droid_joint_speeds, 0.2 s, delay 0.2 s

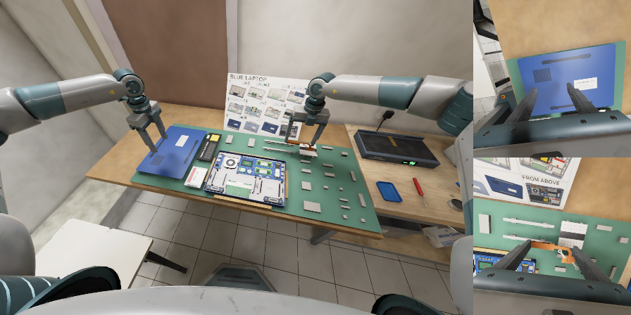R joints 97 35 -108 84 -83 77 -125, 690 -244 94, 0 -1 -100, -14 -99 1, 108. L joints 93 57 -96 99 -89 86 -56, 606 382 119, 0 0 -100, 99 -15 0, 76. Torso joints 729. Base. Camera 134 7 600, 65 5 -76, 8 -100 0

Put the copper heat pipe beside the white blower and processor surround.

[0.01, -0.37, -0.01, 0.06, 0.02, -0.05, 0.42, 0.17, -0.01, 0.00, 0.00, 0.00, 0.00, -0.01, 0.00, 0.40, 0.004, 0.000, 0.000, 0.00]
